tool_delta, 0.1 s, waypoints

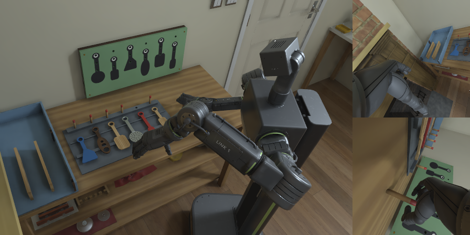R 167 1217 1353, -12 44 89, -99 -2 -12, 17, tips 14 19 90, 14 60 92, 5 37 61, -8 34 53, -18 34 47. L 4 730 563, 0 100 0, 100 0 1, 81, tips 13 10 103, 18 -89 104, 3 -90 105, -11 -90 102, -24 -88 86. Base. Camera 1276, 7 71 70, 99 -10 0

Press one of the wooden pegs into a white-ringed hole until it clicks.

R482500491500499500501t500499501i500501500m500500501r500500502l501499503 L501500500500500500500 B500500500
